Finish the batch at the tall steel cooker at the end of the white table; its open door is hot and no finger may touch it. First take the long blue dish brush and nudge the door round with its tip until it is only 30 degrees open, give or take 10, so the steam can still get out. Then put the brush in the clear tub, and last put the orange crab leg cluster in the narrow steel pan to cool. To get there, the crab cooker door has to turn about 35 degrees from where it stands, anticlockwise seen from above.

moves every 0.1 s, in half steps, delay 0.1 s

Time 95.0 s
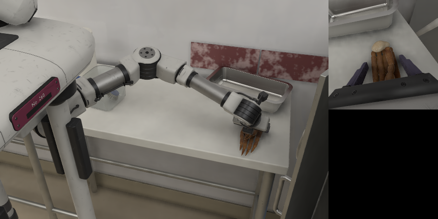C535 R580692498530573561590500456086e486629506

R501498497
hold
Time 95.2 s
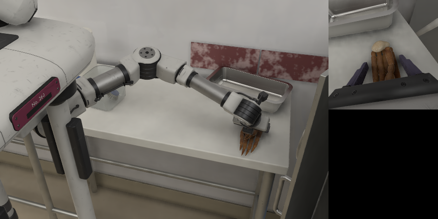C535 R580692498530573561590500456086e486629506

hold
hold
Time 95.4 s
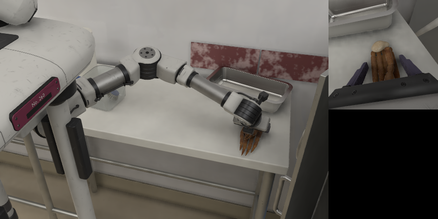C535 R580691498530573561590500456086e486629505

R500500500500500500495
hold
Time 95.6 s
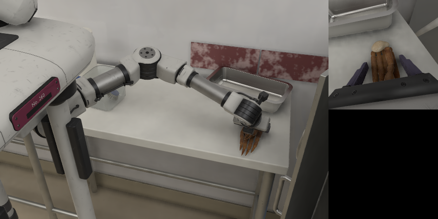C535 R580691498530573561590500456086e486629505

hold
hold
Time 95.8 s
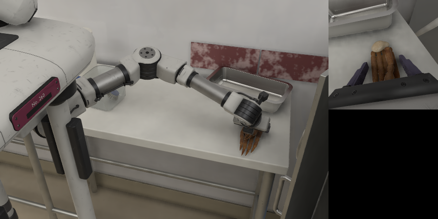C535 R580691498530573561590500456081e486629505

R500500500500500500495
hold
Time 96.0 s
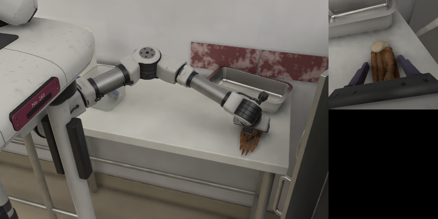C535 R580691498530573561590500456076e486629505

R500502500500500500495
hold
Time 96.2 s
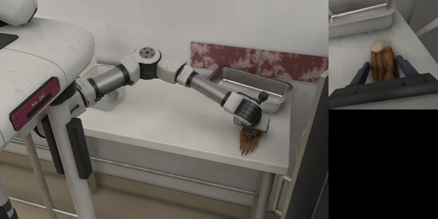C535 R580691498530573561590500456071e486629505

R500500500500500500495
hold
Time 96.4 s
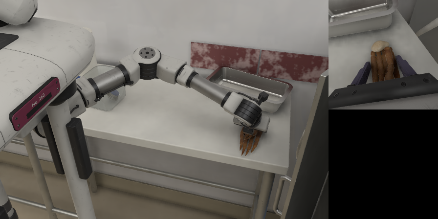C535 R580692498530573561590500456068e486629505

R500500500500500500495
hold
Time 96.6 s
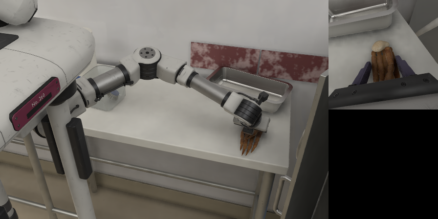C535 R580692498530573561590500456066e486629505

R500500500500500500495
hold
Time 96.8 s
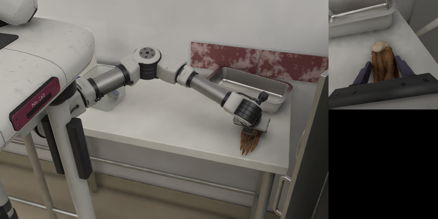C535 R580692498530573561590500456065e486629505

R500500500500500500495
hold
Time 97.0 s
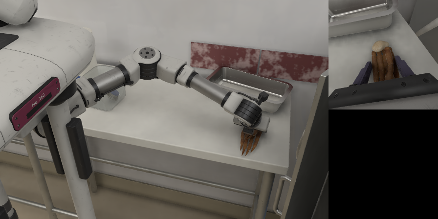C535 R580692498530573561590500456064e486629505

hold
R500476500
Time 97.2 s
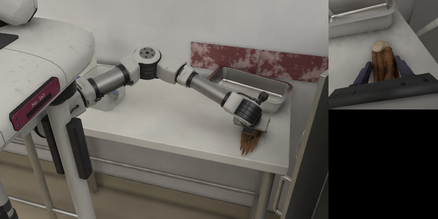C535 R580692498530573561590500456064e486629505

R500450500500502500505
R500424506503510501500
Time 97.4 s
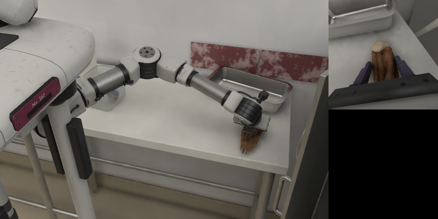C535 R580687498530573561589500455064e486627506

R502416512505520502500
R504430518505530502500
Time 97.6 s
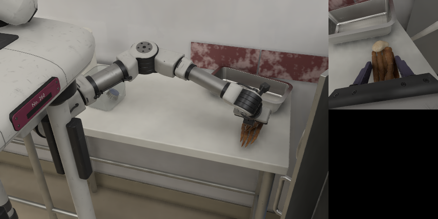C535 R580681498532573560587501451064e485625506

R507454521506536504500
R507472527506540504500
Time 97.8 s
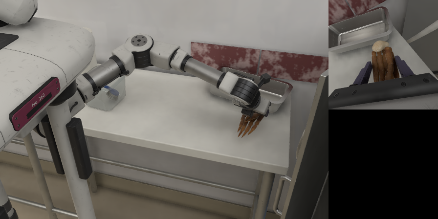C535 R581673501540572557579504439064e479619511

R509480533505540502500
R511486538505540502500
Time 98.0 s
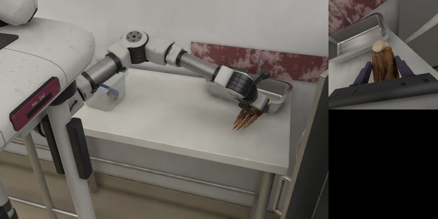C535 R582671504547571552569506428064e475618515

R513490542503540503500
R513494544503540501500
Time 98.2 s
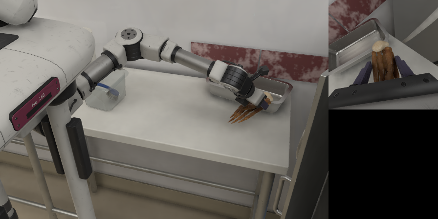C535 R583670508554571545558508419064e470618518

R512494547503540501500
R512496547503540501500
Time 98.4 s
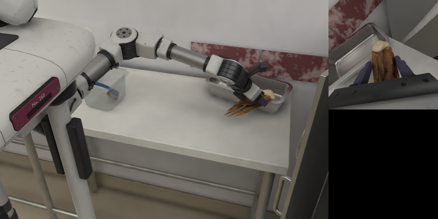C535 R584670512558571540549509413064e468618520

R512496547501540502500
R512498547501540502500
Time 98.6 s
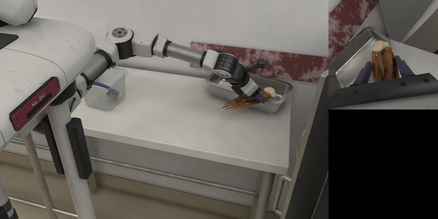C535 R586669518564571529532510406064e462620525

R512496547503540501500
R512496547503540501500
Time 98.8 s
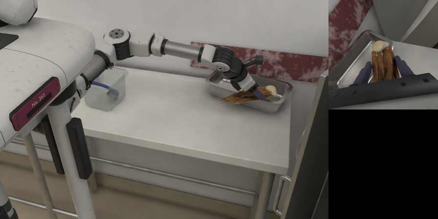C535 R587669521566572522521510403064e461622526

R510498547503540501500
R510500547503540501500
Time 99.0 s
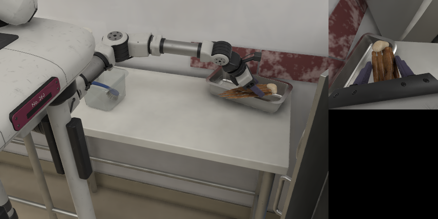C535 R588668527569572510504511401064e459626529

R511502549503540501500
R511500549503540501500
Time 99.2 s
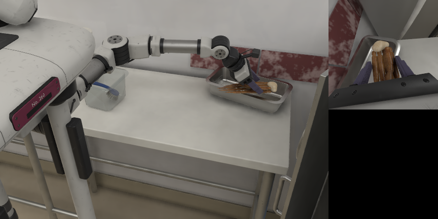C535 R590669533569572501489511401064e459631529

R511500549504540501500
R510500547504540501500
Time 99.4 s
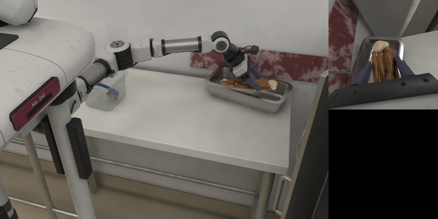C535 R590669537569572494479512403064e460633529

R507500544503538501500
R506500536502532499500
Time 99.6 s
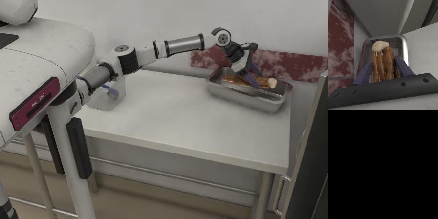C535 R592668543567572482462513408064e468638524

R505500528502524499500
R501500516
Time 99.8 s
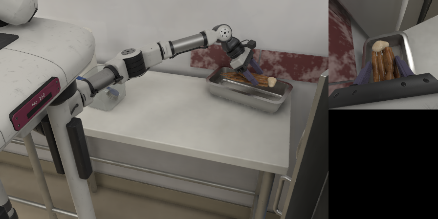C535 R592669545566572477455513412064e471638522

hold
R499498503502500499500
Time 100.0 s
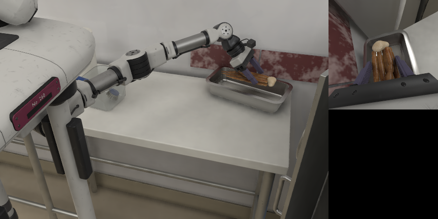C535 R592669546565572476452514413064e476637518

hold
hold
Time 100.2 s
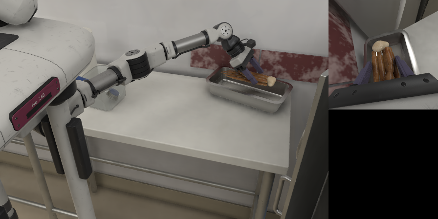C535 R592669547565572476452514413064e476637518

R499522503
R498546505501502502500
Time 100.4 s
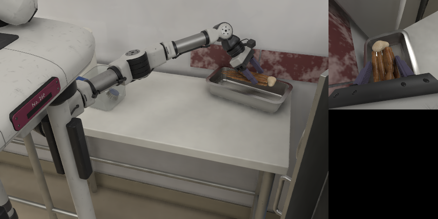C535 R592670547565572476452514413064e475638518

R498564507
R499562504
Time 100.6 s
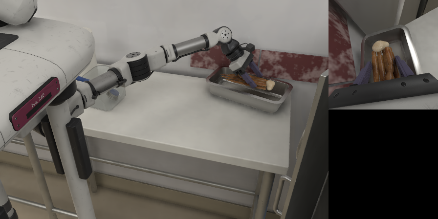C535 R592675547564573476451514414064e476639518

R499556503
R498546501
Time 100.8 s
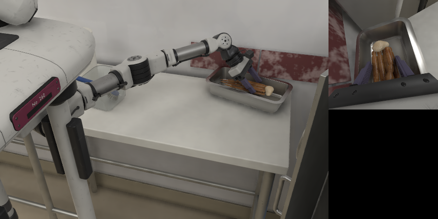C535 R592683548564573476451514414064e476644518

R500536500
R500528500500500500515
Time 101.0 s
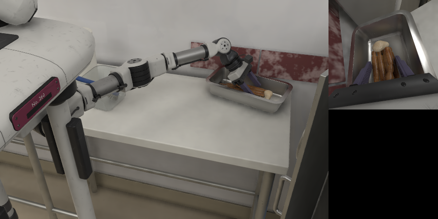C535 R592687548564573476451514414064e476646518

R500516500
hold
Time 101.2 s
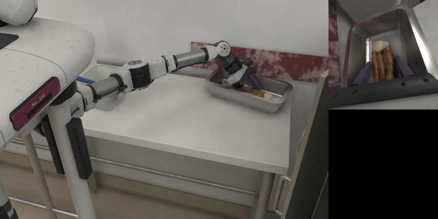C535 R592689548564573476451514414064e476647517

hold
hold
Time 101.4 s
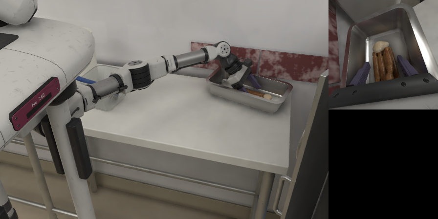C535 R592689548564573476451514414079e476647517

R500500500
hold
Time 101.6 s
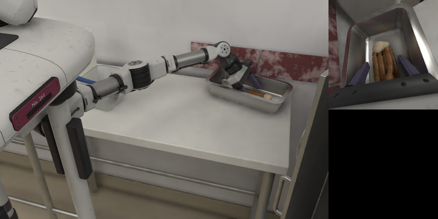C535 R592689548564573476451514414079e476647517

hold
R500462500
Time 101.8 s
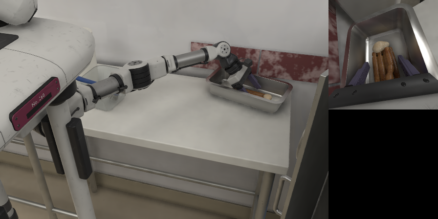C535 R592689548564573476451514414079e476647517

R499424498498500501531
R491394493497502497500
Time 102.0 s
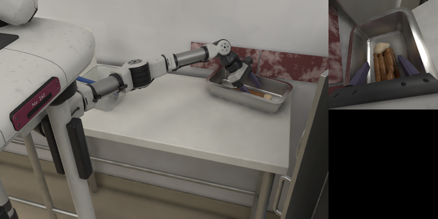C535 R592684548564573476451514414079e476646517

R480392486494502496500
R460398478488502491500
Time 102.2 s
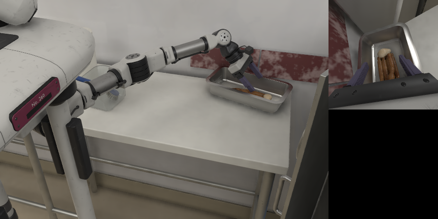C535 R591673547565572474451513414091e475641519

R445408464483502489500
R440428462483502489500
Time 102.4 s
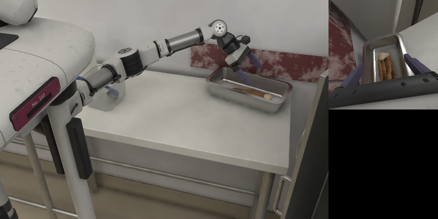C535 R586663544567568471451511414110e469638524

R448446465485502488500
R469472479489502493500
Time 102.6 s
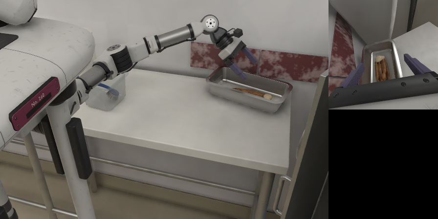C535 R580655540569564467451509413110e459638530

hold
hold
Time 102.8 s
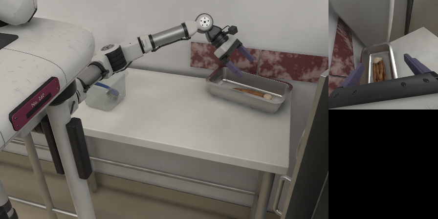C535 R577653538571562465451507413110e453639533

hold
hold
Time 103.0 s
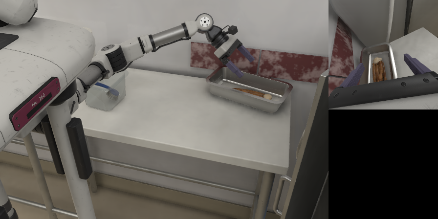C535 R578653538570562465451507413110e453639533

R500500500
hold
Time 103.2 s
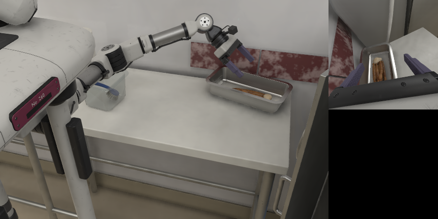C535 R578653538570561464451507413110e453639533

hold
hold
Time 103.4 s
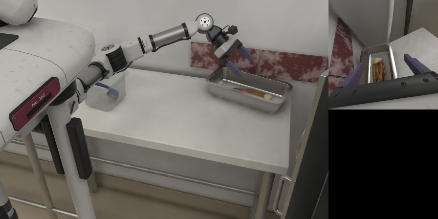C535 R578653538570561464451507413110e453639533

hold
hold
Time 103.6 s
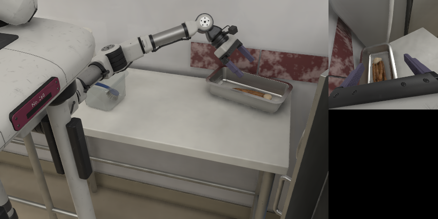C535 R578653538570561464451507413110e453639533

hold
hold
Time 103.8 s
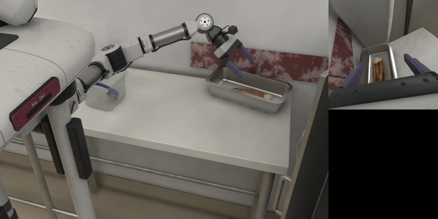C535 R578653538570561464451507413110e453639533

hold
hold
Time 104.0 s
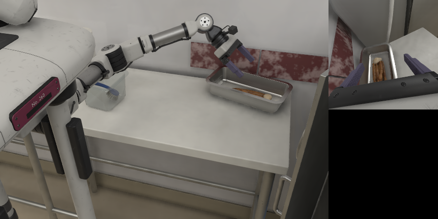C535 R578653538570561464451507413110e453639533

hold
hold
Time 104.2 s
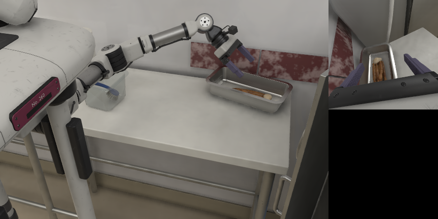C535 R578653538570561464451507413110e453639533

hold
hold
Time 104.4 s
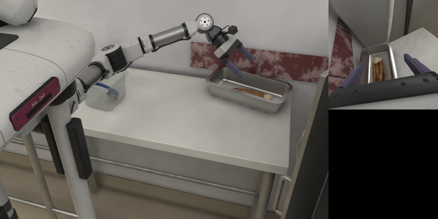C535 R578653538570561464451507413110e453639533

done
